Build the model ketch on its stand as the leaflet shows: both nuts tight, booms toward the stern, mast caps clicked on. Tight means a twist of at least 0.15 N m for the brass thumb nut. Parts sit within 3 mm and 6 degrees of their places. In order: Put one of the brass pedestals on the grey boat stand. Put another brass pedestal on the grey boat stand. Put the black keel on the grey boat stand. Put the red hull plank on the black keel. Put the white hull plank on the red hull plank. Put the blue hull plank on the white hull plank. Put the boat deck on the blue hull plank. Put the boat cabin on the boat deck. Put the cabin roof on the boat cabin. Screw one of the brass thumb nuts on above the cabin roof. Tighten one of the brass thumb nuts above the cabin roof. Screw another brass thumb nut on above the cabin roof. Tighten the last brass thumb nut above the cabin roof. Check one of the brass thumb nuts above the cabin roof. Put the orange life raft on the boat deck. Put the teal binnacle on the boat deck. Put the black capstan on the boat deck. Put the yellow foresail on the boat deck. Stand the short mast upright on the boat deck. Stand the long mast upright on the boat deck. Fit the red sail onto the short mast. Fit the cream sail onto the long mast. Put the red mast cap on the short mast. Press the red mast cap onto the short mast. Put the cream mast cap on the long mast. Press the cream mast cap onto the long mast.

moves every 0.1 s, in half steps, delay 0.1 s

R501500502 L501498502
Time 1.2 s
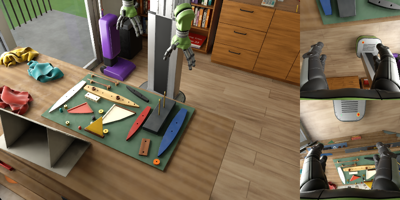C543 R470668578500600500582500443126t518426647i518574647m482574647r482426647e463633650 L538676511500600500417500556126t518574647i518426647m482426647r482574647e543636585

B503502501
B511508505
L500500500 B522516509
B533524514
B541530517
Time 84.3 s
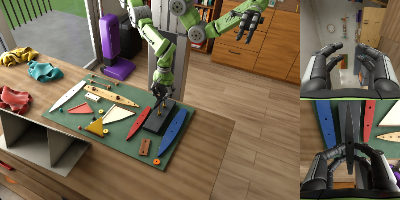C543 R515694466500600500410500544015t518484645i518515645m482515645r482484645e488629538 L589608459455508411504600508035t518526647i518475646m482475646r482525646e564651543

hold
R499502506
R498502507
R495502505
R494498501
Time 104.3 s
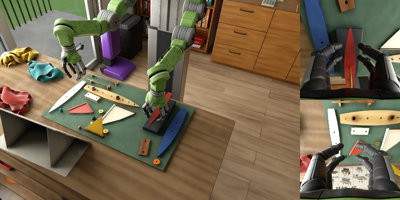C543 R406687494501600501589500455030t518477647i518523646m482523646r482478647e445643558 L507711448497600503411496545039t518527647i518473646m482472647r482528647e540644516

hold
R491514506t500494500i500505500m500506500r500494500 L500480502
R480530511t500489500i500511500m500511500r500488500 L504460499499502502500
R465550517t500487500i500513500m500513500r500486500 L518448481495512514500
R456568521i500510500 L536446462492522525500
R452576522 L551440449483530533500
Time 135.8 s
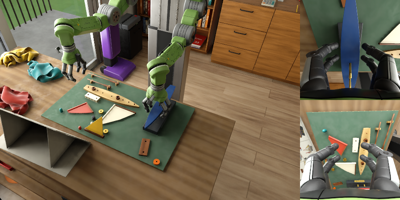C543 R406686494500600500544499590054t518465647i518535646m482535647r482465646e446636559 L508706451500600502411499546060t518538646i518462646m482462646r482538646e541643520

hold
Lt500501501i500499501
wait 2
R517510504t500494500i500506500m500506500r500494500 L502476501
R536524506t500492500i500508500m500508500r500492500 L504454499500502502500
R558540509 L515436486497510511500
R575550511e517520512 L528428471493520522500e518492489
R587558510e539530534 L543428455487528530500e528496489
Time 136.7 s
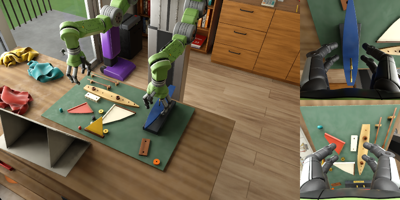C543 R415693495500600501544499590069t518457647i518542646m482542647r482458646e452641563 L510695449494600500414495551060t518538647i518462647m482462646r482538646e544640520

R589560509e523520519 L557432445480534536500e536500487
R587560512e518508514 L567434445471538534500e539506493
R581556511 L572432448462538532500
R571550512 L576432457457536525500
R556540509498502499500 L578430465451534520500
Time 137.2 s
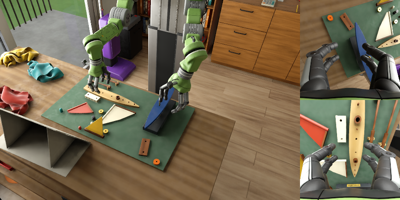C543 R438709497500600501544499590070t518457647i518543646m482542647r482457646e461646572 L526677434462591482439489578060t518538647i518462647m482462646r482538646e554641519

R539528507 L580430474448532513500
R526518506 L582430482444530507500
R511508503 L582428490443526501500
L584428498442524498500
L582428509440524492500
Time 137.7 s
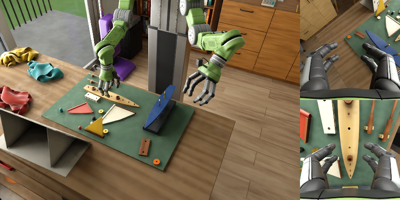C543 R446715498500600500545500589070t518457647i518543646m482542647r482457646e462648574 L548656427446570454463529588060t518538647i518462647m482462646r482538646e563644524

L580428518439520486500
L578428526438518480500
L576426533437516476500
Re500498498 L570426543438514472500e512520526
L566428550439512467500
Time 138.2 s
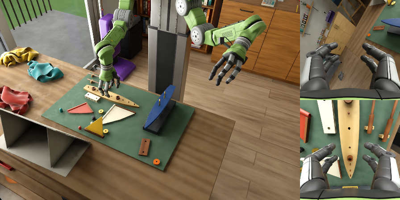C543 R446715498501600500545500589070t518457647i518543646m482542647r482457646e462648573 L570636432445545430487579560060t518538647i518462647m482462646r482538646e567648531

L559430558440510463500
L552432562439508459500
L543436566442504456500
L535440568446502455500
L525450562455502459500
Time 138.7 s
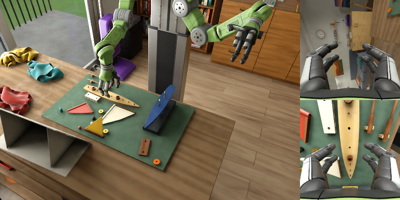C543 R446715498501600500545500589070t518457647i518543646m482542647r482457646e462648573 L585617448452520415525596509060t518538647i518462647m482462646r482538646e567652539

L517462552465502465500
L509474537474500476500
L504482524484500485500
L501492512492500494500
hold
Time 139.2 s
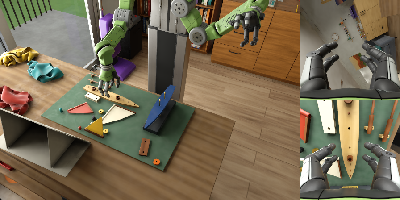C543 R446715498500600500545500589070t518457647i518543646m482542647r482457646e462648573 L589608458456509411548586485060t518538647i518462647m482462646r482538646e566653542

L500500502
R500498502
hold
hold
hold
L497498505
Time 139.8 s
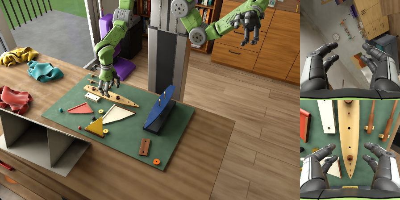C543 R446715498500600500545500589070t518457647i518543646m482542647r482457646e462648573 L589608458456509411548586485060t518538647i518462647m482462646r482538646e566653542

hold
hold
hold
R499516502
R498534500
R498542500
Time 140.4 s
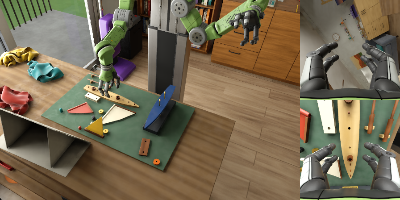C543 R446718498501600501545499589070t518457647i518543646m482542647r482457646e462649573 L589608458456509411548586485060t518538647i518462647m482462646r482538646e566653542

R500538502499500502500
R500530502
R500520502
R499510504
R499504504
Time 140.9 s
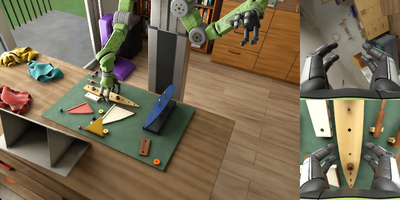C543 R446726498500600500545500589070t518457647i518543646m482543646r482457646e462650572 L589608458456509411548586485060t518538647i518462647m482462646r482538646e566653542

hold
hold
Rt500503500i500497500m500497500r500503500
Rt500509500i500491500m500491500r500509500
Rt500512500i500488500m500488500r500512500
Rt500502500i500496500m500495500r500504500
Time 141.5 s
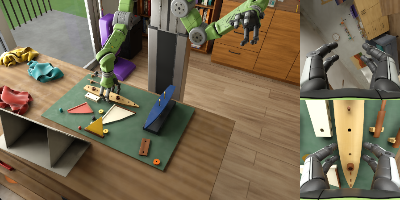C543 R446726498500600500545500589056t518465647i518537646m482538646r482463646e462650572 L589608458456509411548586485060t518538647i518462647m482462646r482538646e566653542

Rt500509498i500486498m500485498r500514498
Rt500518495i500473493m500474494r500525494
Rt500525493i500465489m500467490r500533490
hold
Rm500468490
Ri500466489
hold
R499500502
R499482502500500500500
R502458501500502500500
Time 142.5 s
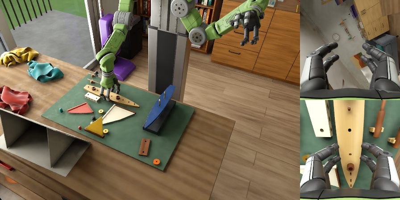C543 R446725498500600500545500589052t518467646i518534646m482534646r482467646e462650573 L589608458456509411548586485060t518538647i518462647m482462646r482538646e566653542

R519434491500516500500
R537420481500530500500
R557418470500542500500
R571426462500550500500
R580436456500556500500
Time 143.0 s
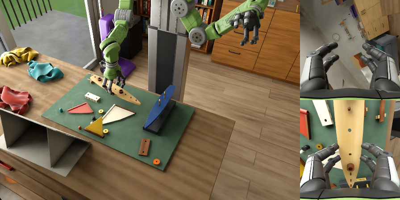C543 R457705492499600500570501572052t518467646i518534646m482534646r482467646e464646569 L589608458456509411548586485060t518538647i518462647m482462646r482538646e566653542

R585440453500560500500
R587446452500562498500
R587450452500564498500
R590454454500564498500
R591454451500564498500
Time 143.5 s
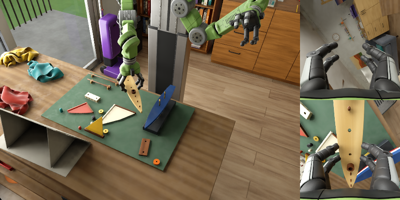C543 R481691478499600500598501521052t518467646i518534646m482534646r482467646e472640554 L589608458456509411548586485060t518538647i518462647m482462646r482538646e566653542

R591460451500562498500
R591466451500558498500
R589476452500554498500
R585486453498546499500
R567506463498536499500
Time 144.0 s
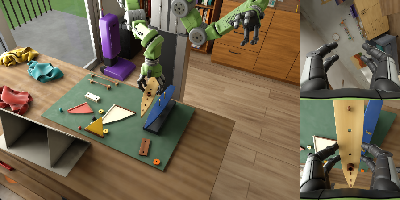C543 R506684464499600501595501468052t518467646i518534646m482534646r482467646e484632537 L589608458456509411548586485060t518538647i518462647m482462646r482538646e566653543

R548524476498526499500
R524530490498514499500
R506526499498506499500
R497516503
R497504503498500499500
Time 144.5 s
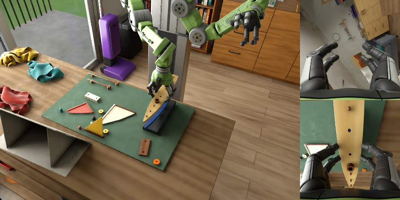C543 R513691460499600501590501456052t518467646i518534646m482534646r482467646e488631533 L589608458456509411548586485060t518538647i518462647m482462646r482538646e566653543

hold
hold
hold
hold
R497498503
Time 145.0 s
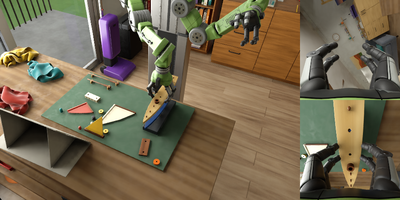C543 R513691460500600500590500456052t518467646i518534646m482534646r482467646e488632533 L589608458456509411548586485060t518538647i518462647m482462646r482538646e566653543

hold
hold
hold
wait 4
R497496505500500498500
R497498505499500496500
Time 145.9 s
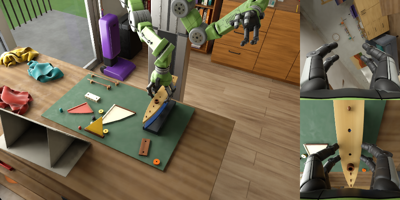C543 R513691460500600500590500456052t518467646i518534646m482534646r482467646e487632534 L589608458456509411548586485060t518538647i518462647m482462646r482538646e566653543

R497502505
R497506505
R499508502
R499508502
hold
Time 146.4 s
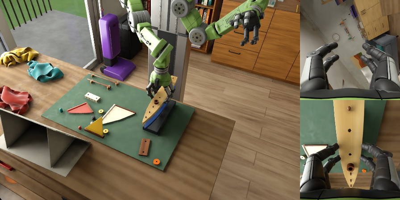C543 R512693461501600500590499456052t518467646i518534646m482534646r482467646e487633534 L589608458456509411548586485060t518538647i518462647m482462646r482538646e566653543

R499500504
hold
hold
R499502502
R499506502
R499506502
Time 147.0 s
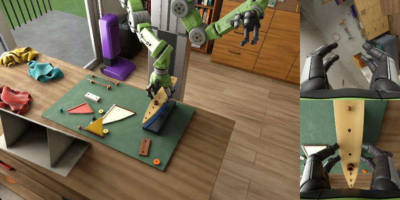C543 R512694461501600500590499456052t518467646i518534646m482534646r482467646e487633534 L589608458456509411548586485060t518538647i518462647m482462646r482538646e566653543

R499506502
hold
hold
R499498504
hold
hold
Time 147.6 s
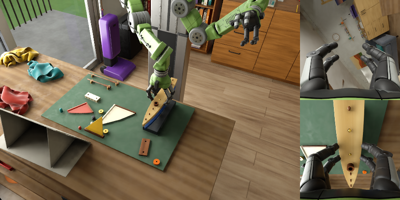C543 R512695461501600500590499456052t518467646i518534646m482534646r482467646e487634534 L589608458456509411548586485060t518538647i518462647m482462646r482538646e566653543

hold
R499508502
R499518502
R499520502
R499520502
R499520502
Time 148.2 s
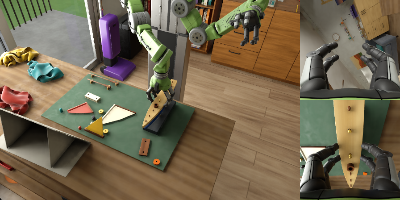C543 R512699461501600500590499456052t518467646i518534646m482534646r482467646e487635534 L589608458456509411548586485060t518538647i518462647m482462646r482538646e566653543

R499516504
R499508504
hold
hold
Rt500512497i500482496m500483496r500516496
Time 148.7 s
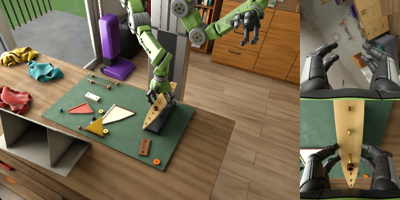C543 R512702461501600500590499456055t518465646i518536646m482535646r482466646e487635534 L589608458456509411548586485060t518538647i518462647m482462646r482538646e566653543

Rt500499500i500499500m500499500r500501500
Ri500501500m500501500r500499500
Rt500499500i500501500m500501500r500499500
Rt500499500i500501500m500501500r500499500
Rt500498500i500502500m500502500r500498500
Rt500495500i500505500m500505500r500494500
hold
R499498502i500502500
hold
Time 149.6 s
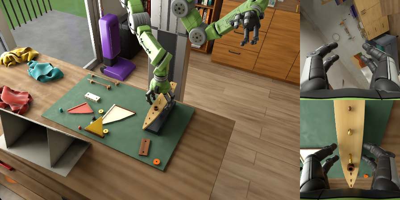C543 R512703461501600500590499456065t518460646i518541646m482541646r482459646e487635534 L589608458456509411548586485060t518538647i518462647m482462646r482538646e566653543

hold
hold
R499476502500502500500
R497450503500504500500
R485432508500514500500
R475428514500522500500
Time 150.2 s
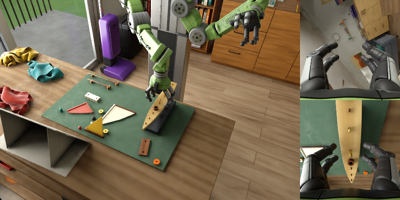C543 R511694461501600500587499451066t518460646i518541646m482541646r482459646e486634535 L589608458456509411548586485060t518538647i518462647m482462646r482538646e566653543

R480450511500516500500
R491482506
hold
R500500502502500500500
hold
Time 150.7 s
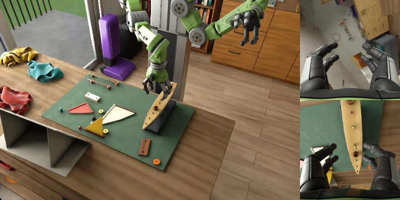C543 R508688462502600500584499445066t518460646i518541646m482541646r482459646e485634536 L589608458456509411548586485060t518538647i518462647m482462646r482538646e566653543

R493496506500504500500t501503500i500497500m500497500r500503500e497492503 Le500502500
R459486518500518500500t501508500i500491500m500491500r500509500
R422480533500532500500t500503500i500496500m500496500r500504500
R399492541500544500500t500512498i500482497m500482497r500518497 L497498505
R391508543502550501500t500503500i500497500m500497500r500503500
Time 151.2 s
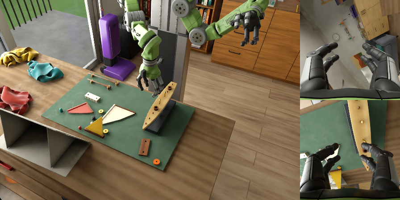C543 R494685467502600499570498428050t518467646i518533646m482533646r482468646e477637542 L589608458456509411548586485060t518538647i518462647m482462646r482538646e566654543

R391522545502554501500t500503501i500497501m500497501r500502501
R393530542502558501500t500509499i500488498m500489498r500512498
R393536542502560501500t500501501i500500501m500500501r500500501
R395538542500558502500r500497501
R397542543500558502500t500495501
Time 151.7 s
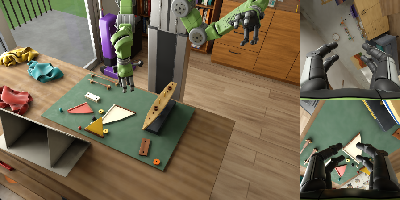C543 R465693478501600499524499403039t519472647i518527646m482527646r482473646e466647554 L589608458456509411548586485060t518538647i518462647m482462646r482538646e566654542

R395544544500558502500
R397546541500554502500
R399546541500552502500
R400546538500550502500
R404546538500544502500
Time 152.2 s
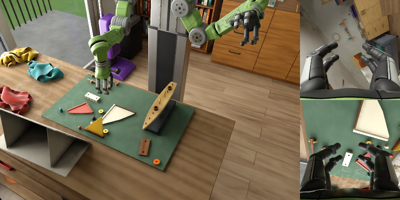C543 R437706489501600500472500404043t519470647i518529647m482529647r482470647e458654563 L589608458456509411548586485060t518538647i518462647m482462646r482538646e566654542

R416540535500536502500
R431534529500528502500
R451524520499518502500
R470514513499510502500
R485506508
